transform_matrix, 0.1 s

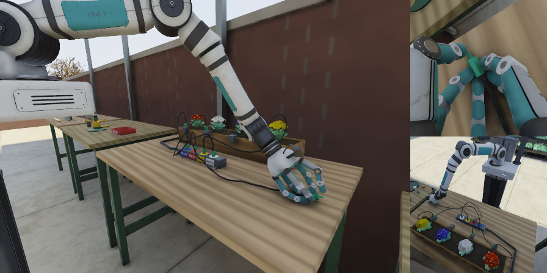R 586 -489 824, 8 -70 -71, -9 70 -71, 36, tips 0 -38 147, 14 -4 148, 12 16 146, -13 16 146, -14 -4 148. Base. Camera 27 -643 1119, 68 70 -22, 72 -70 -3
matrix: -0.993 -0.086 0.084 0.586 -0.120 0.704 -0.700 -0.489 0.001 -0.705 -0.709 0.824; gripper: 0.036; thumb: 0.000 -0.038 0.147; index: 0.014 -0.004 0.148; middle: 0.012 0.016 0.146; ring: -0.013 0.016 0.146; little: -0.014 -0.004 0.148
base: 0.000 0.000 0.000

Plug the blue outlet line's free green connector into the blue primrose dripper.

matrix: -0.993 -0.076 0.093 0.587 -0.120 0.596 -0.794 -0.491 0.005 -0.799 -0.601 0.827; gripper: 0.030; thumb: 0.000 -0.033 0.147; index: 0.010 -0.004 0.147; middle: 0.010 0.014 0.147; ring: -0.010 0.014 0.147; little: -0.011 -0.003 0.147
